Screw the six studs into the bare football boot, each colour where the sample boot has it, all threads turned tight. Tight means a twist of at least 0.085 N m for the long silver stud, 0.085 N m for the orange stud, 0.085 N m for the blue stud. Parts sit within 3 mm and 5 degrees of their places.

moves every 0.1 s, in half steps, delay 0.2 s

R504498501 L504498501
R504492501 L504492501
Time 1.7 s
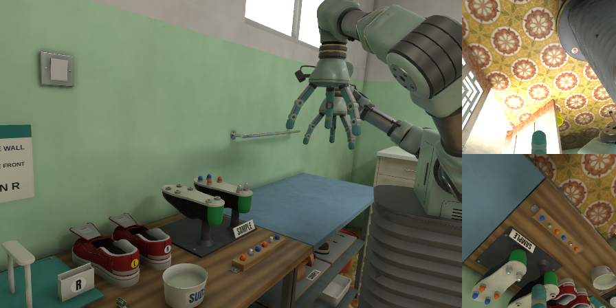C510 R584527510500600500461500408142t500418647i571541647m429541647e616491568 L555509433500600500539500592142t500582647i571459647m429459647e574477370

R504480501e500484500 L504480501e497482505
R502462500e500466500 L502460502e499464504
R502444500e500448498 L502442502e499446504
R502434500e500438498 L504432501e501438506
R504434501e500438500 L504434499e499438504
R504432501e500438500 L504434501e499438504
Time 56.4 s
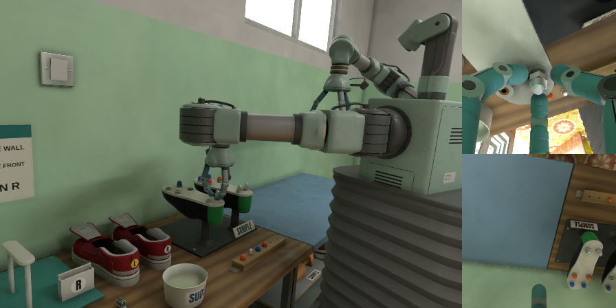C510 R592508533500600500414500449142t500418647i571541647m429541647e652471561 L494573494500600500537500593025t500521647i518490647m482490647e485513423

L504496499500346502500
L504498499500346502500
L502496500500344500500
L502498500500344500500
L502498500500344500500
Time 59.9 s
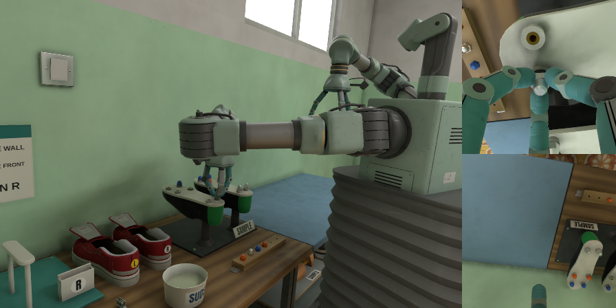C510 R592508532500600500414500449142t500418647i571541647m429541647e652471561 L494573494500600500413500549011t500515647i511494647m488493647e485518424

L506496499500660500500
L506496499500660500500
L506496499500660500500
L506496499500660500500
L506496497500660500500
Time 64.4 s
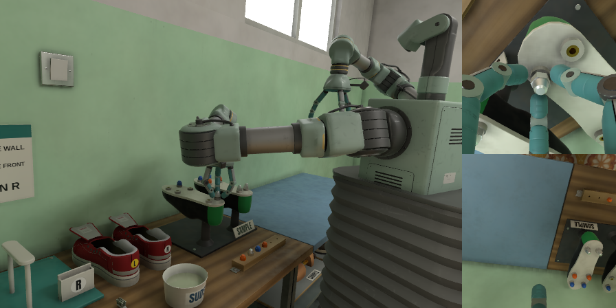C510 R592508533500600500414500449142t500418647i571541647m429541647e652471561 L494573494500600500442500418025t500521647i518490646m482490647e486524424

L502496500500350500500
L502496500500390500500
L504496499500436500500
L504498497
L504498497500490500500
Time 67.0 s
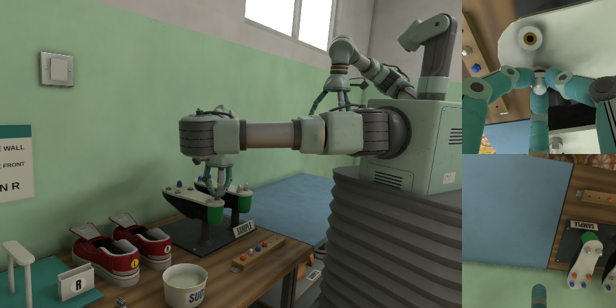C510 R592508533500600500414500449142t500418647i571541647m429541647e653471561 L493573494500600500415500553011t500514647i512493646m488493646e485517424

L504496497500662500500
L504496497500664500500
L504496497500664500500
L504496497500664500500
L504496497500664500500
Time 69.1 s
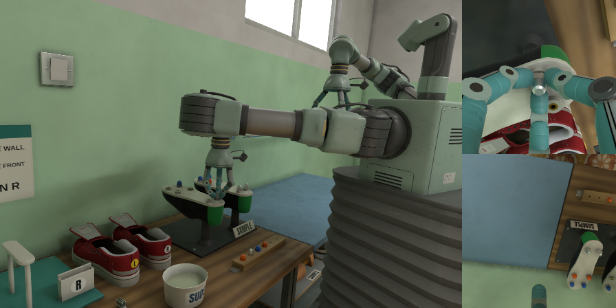C510 R592508533500600500414500449142t500418647i571541647m429541647e652471561 L493573494500600500586500448012t500514647i512493646m487493647e485507424

L504498497500398500500t500503500i503498500m497499500
L502498498500366502500t500504500i503498500m496498500
L502496500500350502500t500505500i504497500
L502496500500344500500i503498500
L504496499500342500500i502499500m499499499
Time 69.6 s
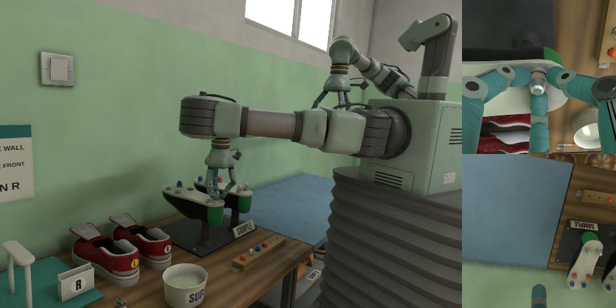C510 R592508533500600500414500449142t500418647i571541647m429541647e652471561 L493573494500600500600500509022t500519647i516490647m483491647e485509423

L502498500500342500500
L504498497498342500500i500501500
L504498499500342500500e501516504
L504496499500342500500
L504496499500342500500
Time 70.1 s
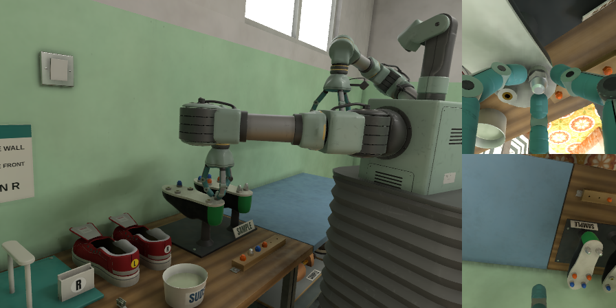C510 R592508533500600500414500449142t500418647i571541647m429541647e652471561 L494573493500600500541500591025t500521647i518490647m482490646e485513423

L504498499500342500500
L504498499498340500500
L502498500498340502500
L502498500498340500500
L502498500500350502500
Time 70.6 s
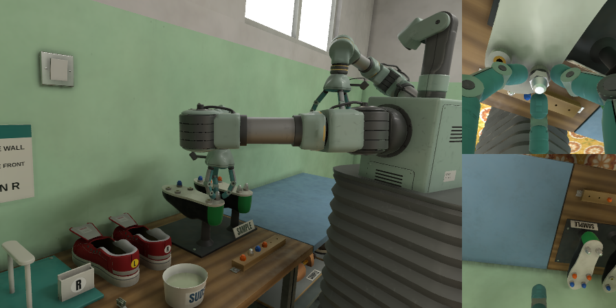C510 R592508533500600500414500449142t500418647i571541647m429541647e652471561 L494573494500600500450500586025t500521647i518490647m482490646e485516424

L504496499500388500500
L504496499
hold
hold
hold
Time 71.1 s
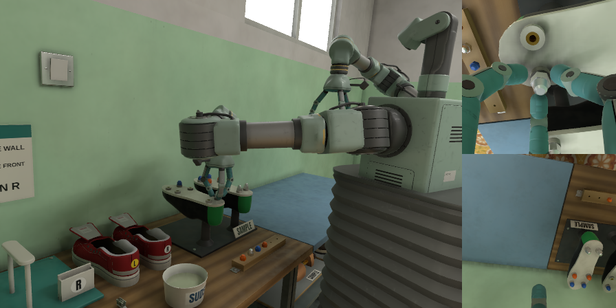C510 R592508533500600500414500449142t500418647i571541647m429541647e652471561 L494573494500600500403501525025t500521647i518490647m482490646e485519424

hold
L502498500500506502500t500495500i496502500m503502500
L502498500500514502500m504502500
L502496500500528500500t500495500i495502500m504502500
L504496497500546500500t500494500i495503500m504502500
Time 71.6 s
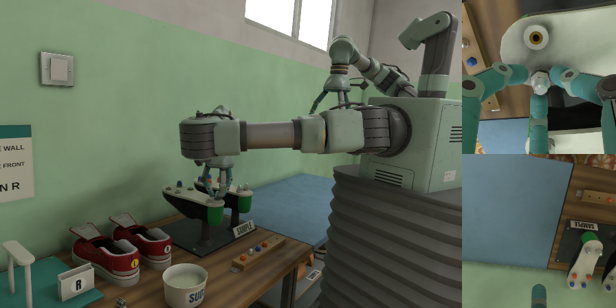C510 R592508533500600500414500449142t500418647i571541647m429541647e652471561 L494573494500600500404500527019t500517647i515491647m485491646e485519424

L504496497500576500500t500499500i495503500m504502500
L504496497500608500500i495503500m504502500
L504498499500630500500t500497499i498501499m501501500
L502496500500642500500t500489495i491506494m509505495
L502498500500646500500t500482491i483511488m517509489
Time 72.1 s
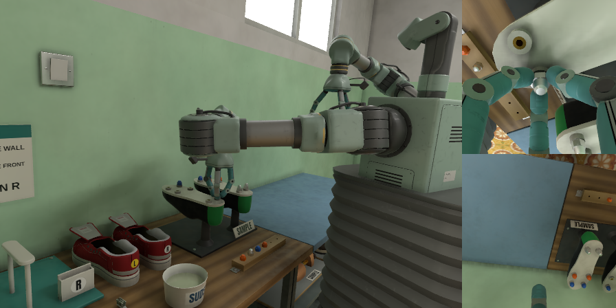C510 R592508533500600500414500449142t500418647i571541647m429541647e652471561 L494573493500600500436500577014t500516648i512493648m487493647e485517424

L502496500500646500500t500478488i478514483m522512484
L504496497500648500500t500480489i478514484m521512485
L504494497500648500500
L504494497500648500500
L504494497500648498500
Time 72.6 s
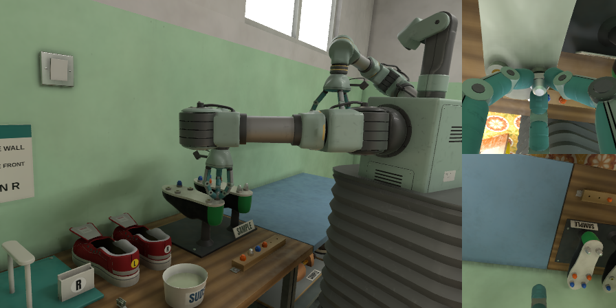C510 R592508533500600500414500449142t500418647i571541647m429541647e652471561 L493574494500600500519500598010t500514647i511493646m489493646e485513424

L504494499500648498500
L504494499500644500500
L504494499500622500500
L504494499500596500500
L504494499500576500500
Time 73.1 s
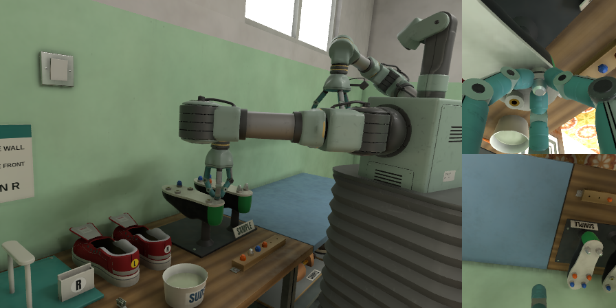C510 R592508533500600500414500449142t500418647i571541647m429541647e652471561 L493574494500600500594500535010t500514647i511493646m489493646e485510424

L504494499500566500500i479515485
L504494497500562500500
L504494497500560500500
L504494499500560500500
L504494499500558500500i480517485
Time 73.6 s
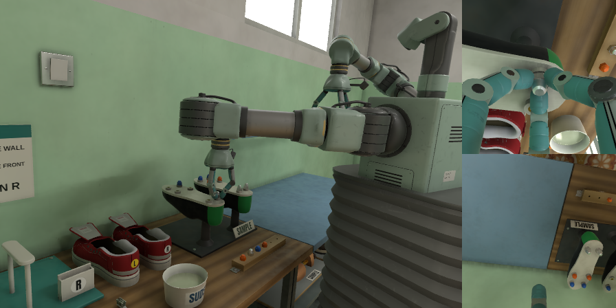C510 R592508533500600500414500449142t500418647i571541647m429541647e652471561 L493574494500600500600500492010t500514647i510492646m488494646e485509424

L504494497500548500500
L504494497500536500500
L504494497500528500500i482518485m523510486
L504494497500524500500
L504494497500522500500
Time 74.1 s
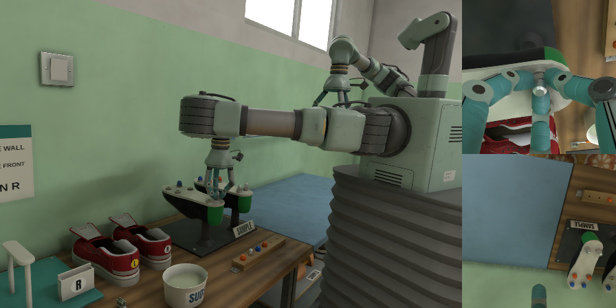C510 R592508533500600500414500449142t500418647i571541647m429541647e652471561 L493574494500600500594500465011t500514647i509492646m487495646e485508424

L504496497500496500500t500481490i482519485m524509485
hold
hold
Li483520485
hold
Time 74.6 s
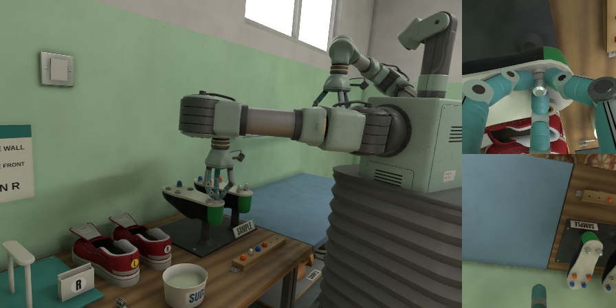C510 R592508533500600500414500449142t500418647i571541647m429541647e652471561 L493574494500600500593500463011t500514647i510492646m488494646e485508424

Lt500488495i488511492m515506492
L504494499t500498499i498502499m503501499
L504486499500482500500t500501500i501499500m499499500
L504470499498440500500t500502500i502499500m498499500
L516456498498400500500t500503499i503499499m497499499
L544452495500372502500t500505499i505498499m496498499
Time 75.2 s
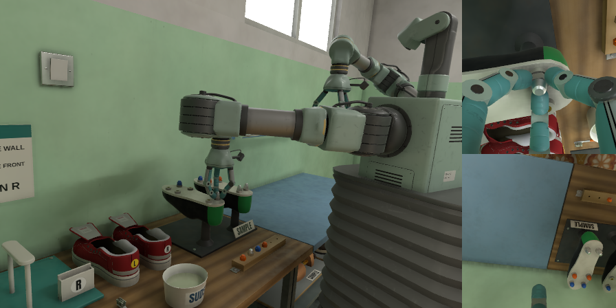C510 R592508533500600500414500449142t500418647i571541647m429541647e652471561 L493572494500600500596500472015t500515647i512490647m486493647e485507424

L573460491500362502500i505499500m497497500
L597474487500360502500t500503500i504499500
L611486487500362500500
L615500486500364500500i502500500
L615510486500366500500
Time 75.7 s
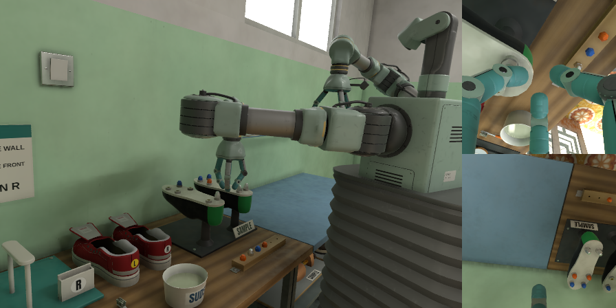C510 R592508533500600500414500449142t500418647i571541647m429541647e652471561 L506566492500600500583500556024t500520646i517489646m483490646e485508425

L607530485500364500500e503558542
L599552484500362500500
L585578485500356498500
L567598486500354498500
L551612488500350500500
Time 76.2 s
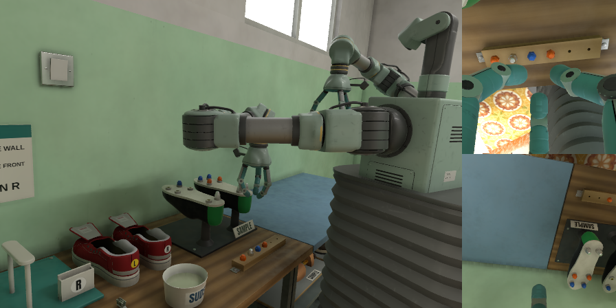C510 R592508533500600500414500449142t500418647i571541647m429541647e652471561 L526573490500600500507500600025t500520646i518489646m483490646e486519433

L537620488500350500500
L527616490500348500500
L519606491500348502500
L515586494500376502500
L511562494500420502500
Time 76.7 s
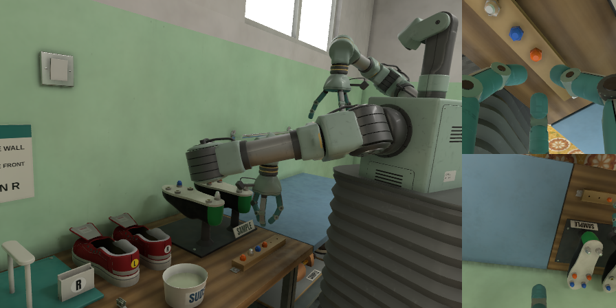C510 R592508533500600500414500449142t500418647i571541647m429541647e652471561 L533597488501600499414501551025t500520646i518489646m483490646e490540433

L508540497
hold
hold
hold
hold
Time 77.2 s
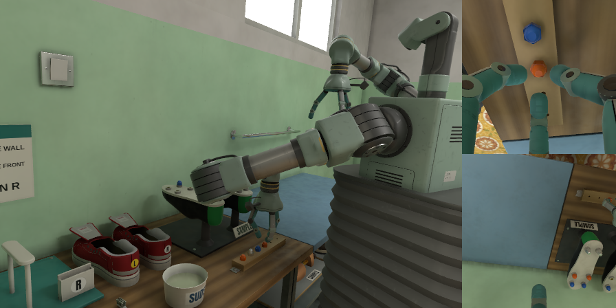C510 R592508533500600500414500449142t500418647i571541647m429541647e652471561 L534604487500600500404500528025t500520646i518489646m483490646e493547431

L504500499
L504512497
L506526497
L504532497
L504528499
hold
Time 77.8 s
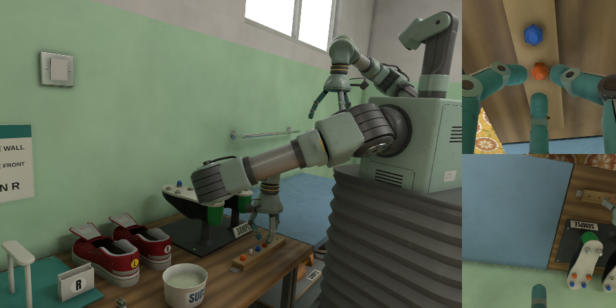C510 R592508533500600500414500449142t500418647i571541647m429541647e652471561 L535607487500600500404500528025t500520646i518489646m483490646e493549430

L504508499
hold
hold
hold
hold
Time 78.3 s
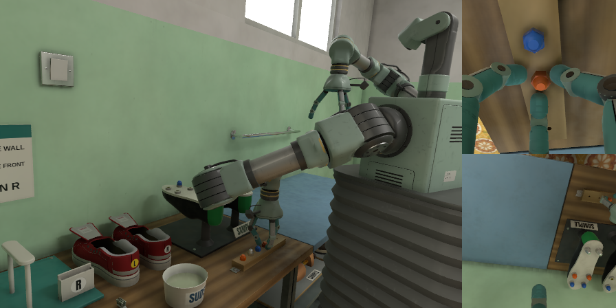C510 R592508533500600500414500449142t500418647i571541647m429541647e652471561 L535610487500600500404500528025t500520646i518489646m483490646e494550430

hold
hold
L500498498
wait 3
Lt500497500i497502500m503502500
Lt500496500
Lt500496500i496503500m504502500
Lt500496500i496503500m504502500
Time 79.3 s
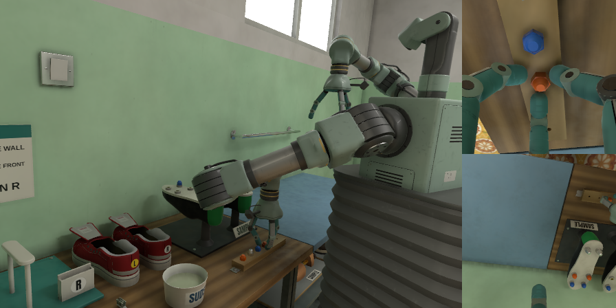C510 R592508533500600500414500449142t500418647i571541647m429541647e652471561 L534610487500600500404500528021t500518646i516490646m484491646e494550430

Lt500496500i496502500m504502500
Lt500496500i496502500m504502500
Lt500501500i498501500m499500500
L504500499t500497499i496503498m504503498
Lt500494496i492505495m508505495
Lt500490496i490506494m512507494
